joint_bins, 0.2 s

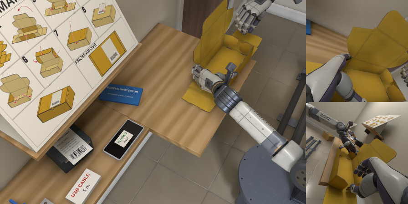R joints 5 52 -21 123 86 -51 -41, 407 -139 922, 11 35 -93, 32 87 37, 30, tips 15 24 124, 21 69 125, 4 70 125, -12 70 121, -28 72 109. L joints -13 20 -10 116 58 -44 34, 436 72 874, 4 -91 -41, -99 -9 11, 96, tips 20 28 114, 21 -123 113, 4 -122 116, -12 -120 113, -29 -116 94. Torso joints 737. Base. Camera 177 942 1809, 32 -52 -79, -85 -52 0

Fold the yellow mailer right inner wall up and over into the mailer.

118 126 147 100 184 109 62 81 128 128 128 128 128 128 128 128 128 128 128 128 128 128 128 128 128 128 129 128 128 129 255 128 128 128 128 128 128 128 128 128 128 127 128 128 128 128 127 128 128 128
